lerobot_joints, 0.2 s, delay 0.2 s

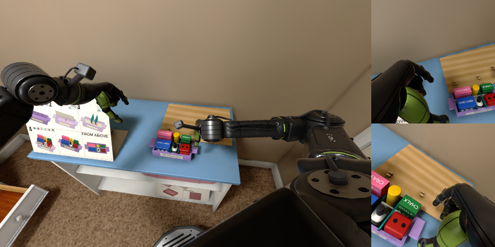R joints 47 60 -71 128 24 -85 102, 429 -245 887, 8 13 -99, 85 -53 0, 45, tips 15 6 124, 15 88 125, 6 44 74, -10 40 66, -22 39 59. L joints 74 30 -60 102 69 -71 48, 507 -2 1088, -14 -37 -92, -91 42 -2, 46, tips 15 -5 124, 15 -88 126, 6 -44 74, -10 -40 66, -21 -40 60. Torso joints 457. Base. Head -25 48. Camera 95 -35 1424, 60 -29 -75, -43 -90 0
{"right_j1.pos": 47.2, "right_j2.pos": 59.9, "right_j3.pos": -71.0, "right_j4.pos": 127.6, "right_j5.pos": 24.2, "right_j6.pos": -85.0, "right_j7.pos": 102.3, "right_grip.pos": 47, "right_thumb_x.pos": 14.9, "right_thumb_y.pos": 5.6, "right_thumb_z.pos": 124.4, "right_index_x.pos": 15.4, "right_index_y.pos": 87.9, "right_index_z.pos": 125.1, "right_middle_x.pos": 6.2, "right_middle_y.pos": 43.6, "right_middle_z.pos": 74.0, "right_ring_x.pos": -9.6, "right_ring_y.pos": 40.0, "right_ring_z.pos": 65.8, "right_little_x.pos": -21.5, "right_little_y.pos": 39.1, "right_little_z.pos": 59.3, "left_j1.pos": 73.9, "left_j2.pos": 30.3, "left_j3.pos": -60.0, "left_j4.pos": 101.8, "left_j5.pos": 69.5, "left_j6.pos": -70.6, "left_j7.pos": 48.1, "left_grip.pos": 48, "left_thumb_x.pos": 15.4, "left_thumb_y.pos": -5.1, "left_thumb_z.pos": 124.1, "left_index_x.pos": 15.4, "left_index_y.pos": -87.8, "left_index_z.pos": 125.7, "left_middle_x.pos": 6.1, "left_middle_y.pos": -43.7, "left_middle_z.pos": 73.9, "left_ring_x.pos": -10.0, "left_ring_y.pos": -40.4, "left_ring_z.pos": 66.4, "left_little_x.pos": -21.5, "left_little_y.pos": -39.5, "left_little_z.pos": 59.7, "t1.pos": 456.6, "forward.pos": 0.0, "left.pos": 0.0, "turn_left.pos": 0.0, "pan.pos": -25.4, "tilt.pos": 48.1}

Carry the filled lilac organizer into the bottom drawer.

{"right_j1.pos": 47.4, "right_j2.pos": 57.6, "right_j3.pos": -72.4, "right_j4.pos": 125.2, "right_j5.pos": 23.9, "right_j6.pos": -86.8, "right_j7.pos": 99.4, "right_grip.pos": 47, "right_thumb_x.pos": 15.3, "right_thumb_y.pos": 5.7, "right_thumb_z.pos": 123.8, "right_index_x.pos": 15.4, "right_index_y.pos": 88.1, "right_index_z.pos": 125.1, "right_middle_x.pos": 6.5, "right_middle_y.pos": 43.6, "right_middle_z.pos": 74.8, "right_ring_x.pos": -9.5, "right_ring_y.pos": 40.0, "right_ring_z.pos": 66.1, "right_little_x.pos": -21.4, "right_little_y.pos": 39.1, "right_little_z.pos": 59.3, "left_j1.pos": 68.7, "left_j2.pos": 24.8, "left_j3.pos": -66.9, "left_j4.pos": 95.2, "left_j5.pos": 60.3, "left_j6.pos": -64.6, "left_j7.pos": 39.0, "left_grip.pos": 47, "left_thumb_x.pos": 15.1, "left_thumb_y.pos": -5.7, "left_thumb_z.pos": 124.9, "left_index_x.pos": 15.4, "left_index_y.pos": -88.0, "left_index_z.pos": 125.7, "left_middle_x.pos": 6.1, "left_middle_y.pos": -43.7, "left_middle_z.pos": 74.0, "left_ring_x.pos": -10.0, "left_ring_y.pos": -40.4, "left_ring_z.pos": 66.5, "left_little_x.pos": -21.2, "left_little_y.pos": -39.5, "left_little_z.pos": 59.7, "t1.pos": 456.6, "forward.pos": 0.2, "left.pos": -0.1, "turn_left.pos": 0.0, "pan.pos": -25.4, "tilt.pos": 48.1}
